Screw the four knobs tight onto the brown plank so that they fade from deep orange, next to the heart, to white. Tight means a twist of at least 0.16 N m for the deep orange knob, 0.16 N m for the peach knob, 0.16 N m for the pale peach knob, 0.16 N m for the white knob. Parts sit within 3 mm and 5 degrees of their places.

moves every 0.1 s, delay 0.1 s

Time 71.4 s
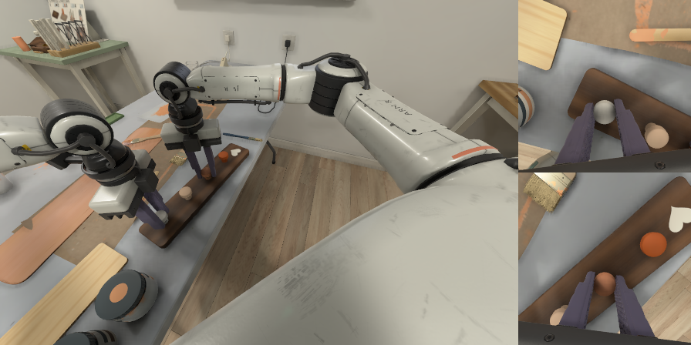C549 R460601336500600500600500508030e536533331 L439601300500600500491500600030e391523243

R500501500500556500500
R500501500500556500500
R500501500500552500500
R500501500500533500500
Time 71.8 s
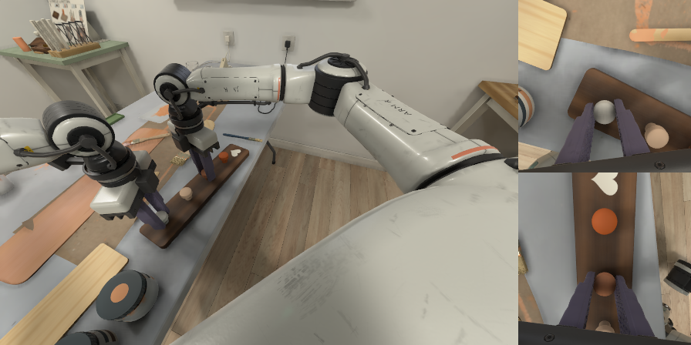C549 R460602336500600500571500430030e535533331 L439602300500600500491500600030e391524243

hold
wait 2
R500501500500500500512
hold
hold
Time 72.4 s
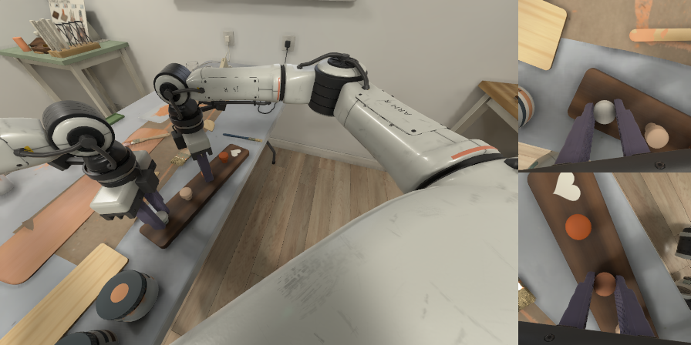C549 R460602336500600500548500412030e535533331 L439602300500600500491500600030e391524243

hold
hold
hold
L500501500500513499500
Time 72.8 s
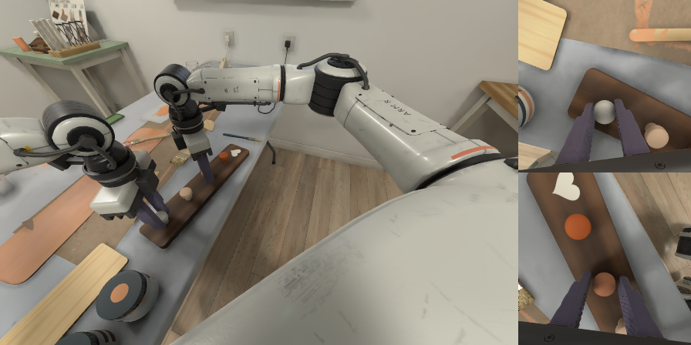C549 R460602336500600500548500412042e535534331 L439601300500600500491500600030e391524243

L500500500500535499500
L500500500500551500500
L500500500500556500500
R500499500500488500500 L500500500500556500500
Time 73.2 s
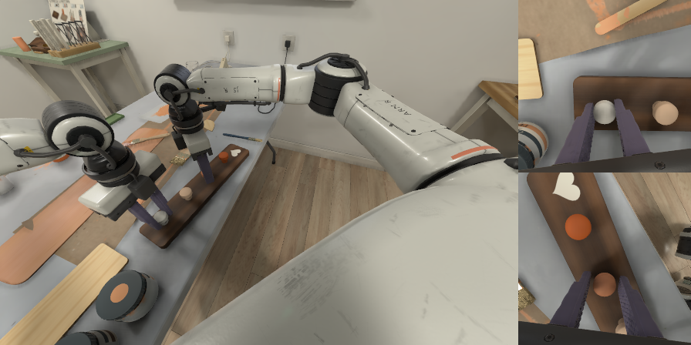C549 R460602336500600500548500412042e535533331 L439601300500600500545500589030e391525243

R500500500500465500500 L500500500500556500500
R500500500500449500500 L500500500500556499500
R500500500500445500500 L500500500500556499500
R500500500500444500500 L500500500500556500500e500501500
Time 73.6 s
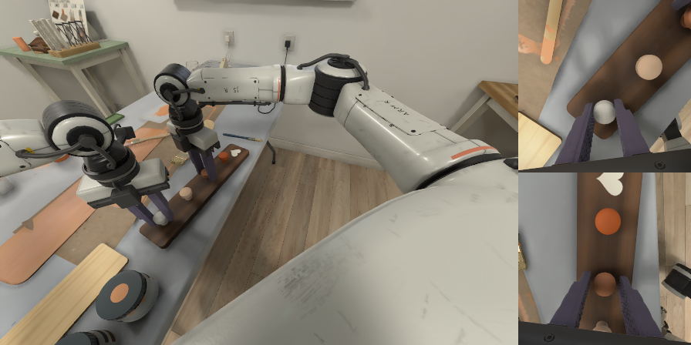C549 R460602336500600500587500451042e535534331 L439602300500600500597500526030e390527243

R500500500500443500500 L500500500500556499500
R500500500500444500500 L500500500500556499500
R500500500500444500500 L500500500500557499500
R500500500500444500500 L501500500500557499500
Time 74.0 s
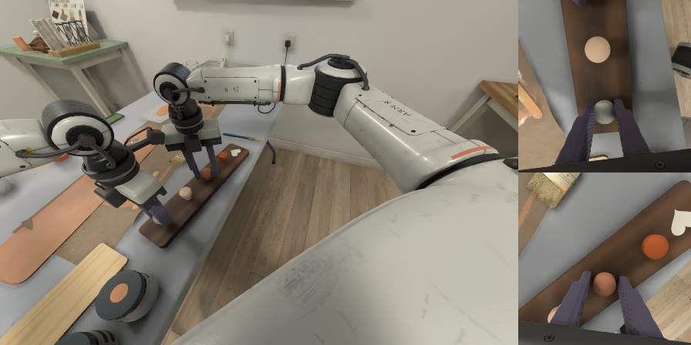C549 R461601336500600500594500533042e535534331 L439601300500600500583500444030e390528243

R500500500500444500500 L501500500500556499500
R500500500500444500500 L501500500500556499500e500501500
R500500501500444500500e501498500 L500500500500556499500
R500500501500444500500 L500500500500556499500
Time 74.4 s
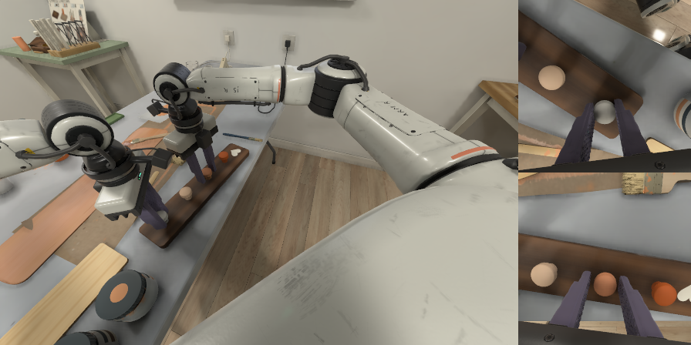C549 R461601336500600500538500593042e536534331 L440601300500600500513500401030e390529243

R500500500500444500500 L500500500500556499500
R500501500500443500500 L500500500500556500500
R500500500500443500500 L500500500500557500500
R500500500500444500500 L500500500500557500500
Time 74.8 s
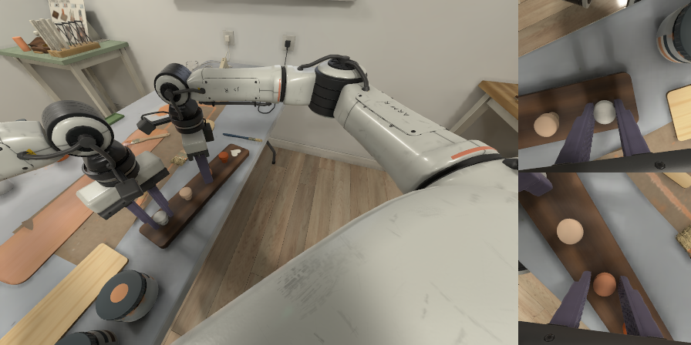C549 R461602336500600500455500589042e536534331 L439602300500600500434500425030e390530243

R500500500500444500500 L500500500501556500500
R500500500500444499500 L500500500501556500500
R500500500500444499500 L500500500500556500500e501499501
R500500500500444500500 L500500500500544499500
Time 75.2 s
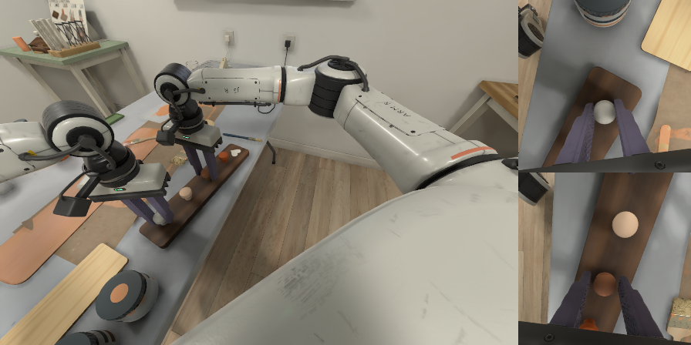C549 R461602336500600500403500525042e536534331 L439602300500600500400500500030e390532243

R500500500500444500500 L500500500501521499500
R500500500500444500500
R499500499500444500500 L500500500500501500500
R500500500500456500500
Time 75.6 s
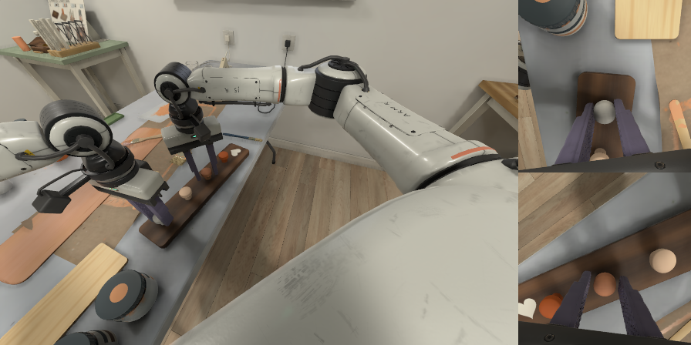C549 R461601336500600500417500444042e536535331 L439601300500600500404500528030e390531243

R500500500500479500500
hold
hold
R500500500500500499460 L500500500500500500512
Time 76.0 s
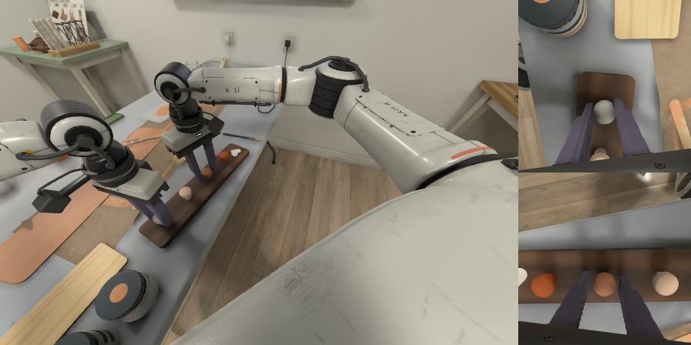C549 R460601336499600500437500423042e536535331 L439601300500600500404500529030e390531243

R500500500500500500460
R500500500500500500460
hold
R500500500500500500469
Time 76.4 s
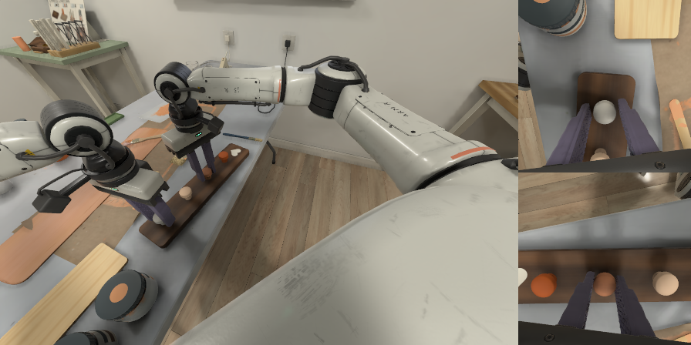C549 R460601336500600500437500423031e536535331 L439601300500600500404500529042e390531243

hold
R500500500500504500500
R500500500500524500500
R500501500500545500500
R500501500500554500500e500496500 Le500501500
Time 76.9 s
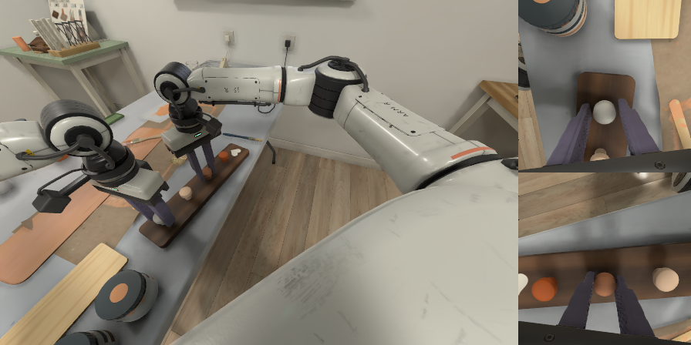C549 R460601336500600500426500433030e536535331 L439601300500600500404500529042e390531243

R500501500500556500500 L500500500500496500500
R500501500500556500500 L500500500500476500500
R500501500500556500500 L500500500500455500500
R500501500500556500500 L500500500500446500500e501497501
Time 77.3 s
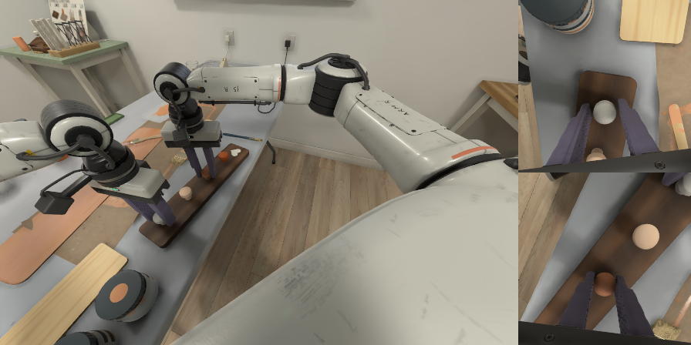C549 R460601336500600500400500510030e536534331 L439601300500600500401500514042e390532243

R500501500500556500500 L500500500499444500500
R500501500500556500500 L500500500500444500500
R500501500500556500500 L500501500500444500500
R500501500500557500500 L500500500500444500500e499496498
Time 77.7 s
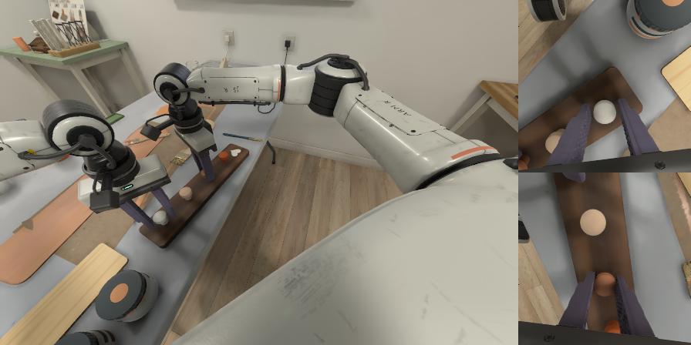C549 R460602336500600500441500581030e535534331 L439601300500600500423500436042e390531243

R500501500500557501500 L500500500500444499500
R500501499500556500500 L500500500500444499500
R500501499500556500500 L500500500500444500500
R500501499500556500500 L500500500500444500500
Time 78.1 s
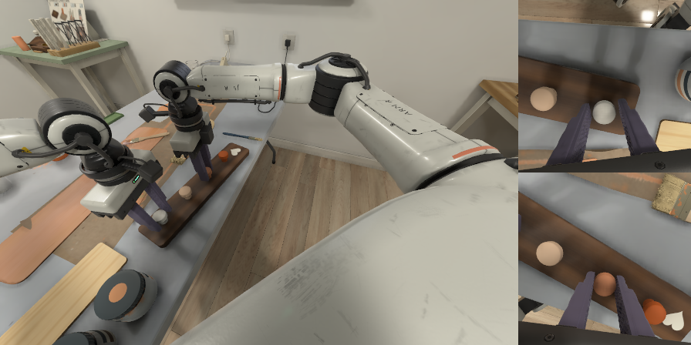C549 R461601336500600500522500597030e536533331 L439601300501600500496500400042e390529243

R500501500500556500500e500496500 L500500500500444500500e502495502
R500501500500556500500 L500500500499443500500
R500501500500556500500 L500500500500443500500
R500501500500557500500 L500500500500444500500
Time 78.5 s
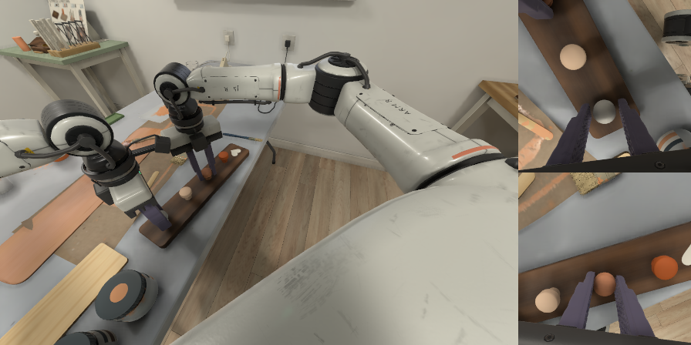C549 R460602336500600500588500548030e536533331 L439601300500600500573500432042e390528243

R500501500500557500500 L500500500500444500500
R500501500500556500500 L500500501500444500500e501494500
R500501500500556500500 L500500500500444500500
R500501500500556500500 L500500500500444500500
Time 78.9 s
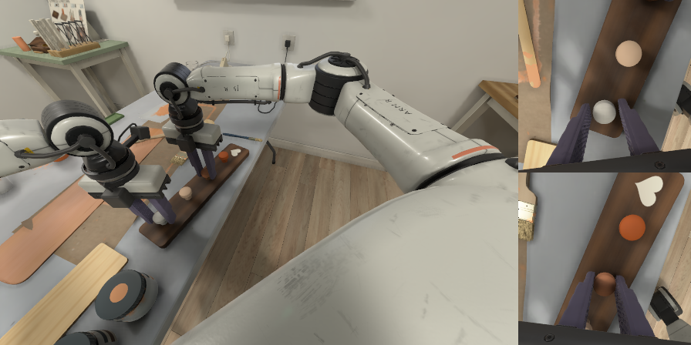C549 R461601336500600500594500466030e536533331 L439601300500600500600500510042e390527243

R500501500500552500500 L500500500500444500500
R500501500500533500500 L500500500500444500500
R500501500500512500500 L500500500499444500500
L500500500499444500500
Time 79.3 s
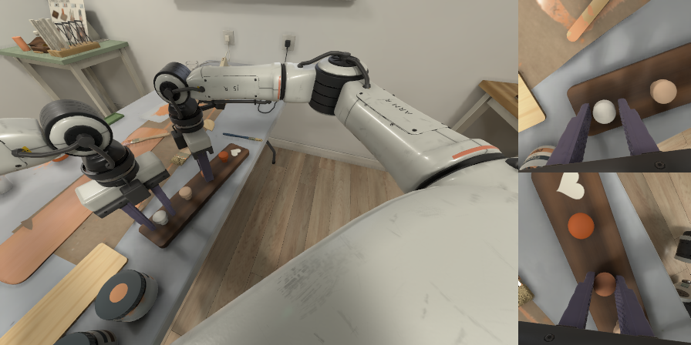C549 R460601336500600500550500413030e536533331 L440601300500600500559499581042e390525243

L500500500500447500500e502494501
L500500500500467500500
L500500500
hold
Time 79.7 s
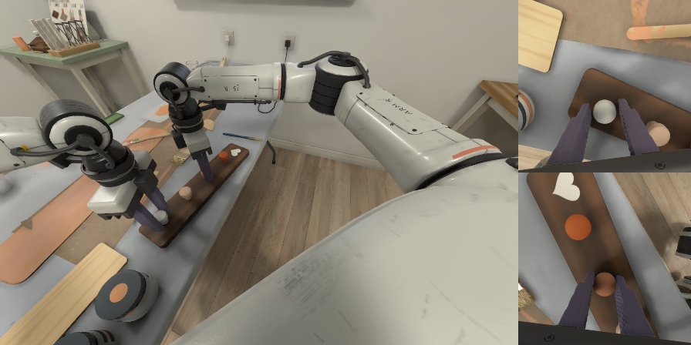C549 R460601336500600500548500412030e536533331 L440601300501600500492500600042e391524243

L500500500500500500500
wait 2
R500501500500500500512 L500500500500500500460
L500500500500500500460
L500500500500500500460
hold
L500500500500500500469
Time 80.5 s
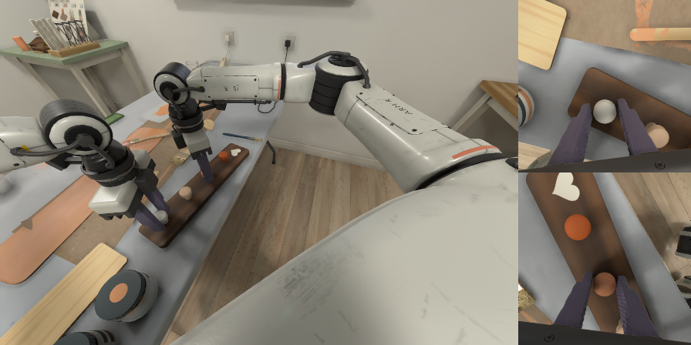C549 R461602336500600500548500412042e536533331 L440601300501600500491500600032e391523243

hold
L500500500500504500500
L500500500500524500500
L500500500500545500500
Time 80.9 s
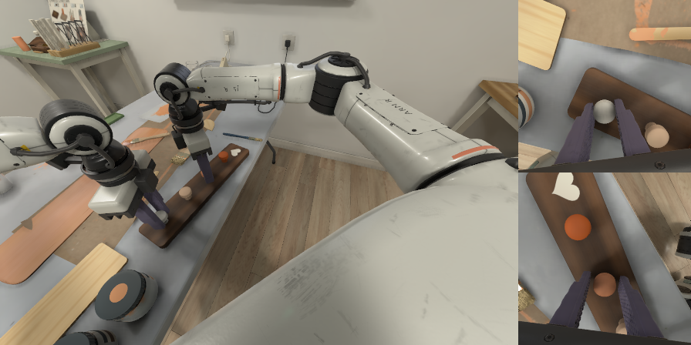C549 R460602336500600500548500412042e536533331 L440601300501600500493500600031e391524243

L499500500500554500500
R500500500500496500500 L499500500500556500500
R500500500500476500500 L500500500501556500500
R500500500500455500500 L500500500501556500500e499501499
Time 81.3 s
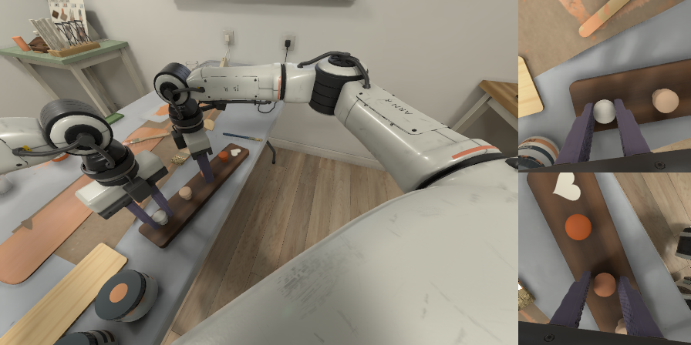C549 R460602336500600500550500413042e536533331 L439601299500600499563500578031e391526243

R500500500500446500500 L500500500500556500500
R500500500500444500500 L500500500500556500500
R500500500500444500500 L500500500500557499500
R500500500500444500500 L500500500500557499500
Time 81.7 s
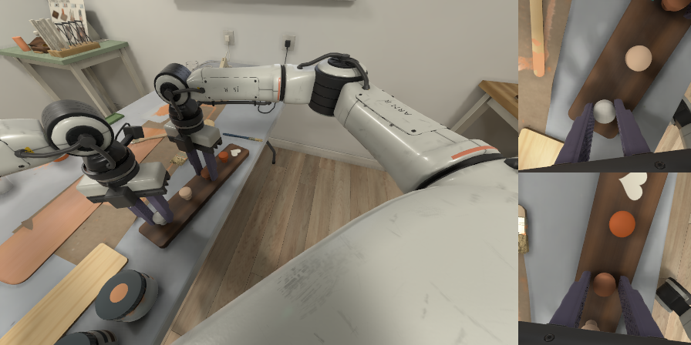C549 R461602336500600500596500470042e536534331 L439601299500600500600500505031e390527243

R500500500500444500500 L500501500500556500500
R500500500500444500500 L500501500500556499500e500501500
R500500500500444500500 L500501500500556499500
R500500500500443500500 L500501500500556500500
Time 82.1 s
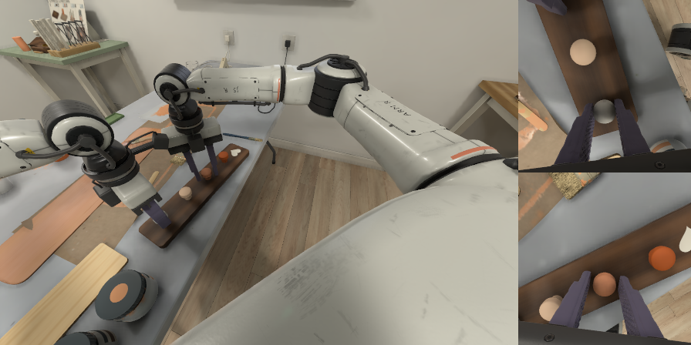C549 R461602336500600500585500552042e535534331 L439601300500600500569500428031e390528243

R499500500500443500500 L500501500500556500500
R500500500500444500500 L500501500500557499500
R500500500500444500500 L500501500500557499500
R500500500500444500500 L500501500500556500500
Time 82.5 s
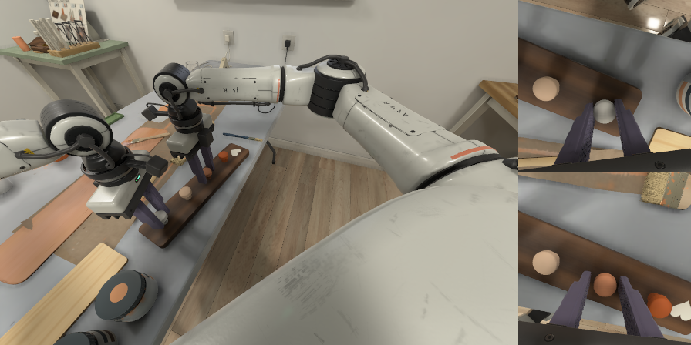C549 R460602336500600500517500599042e535534331 L439601300500600500491500400031e390530243

R500500500500444500500 L500501500500556500500e500500500
R500500500500444500500 L500501500500556500500
R500500500500444500500 L500501500500556500500
R500500500500444500500 L500501500500556500500
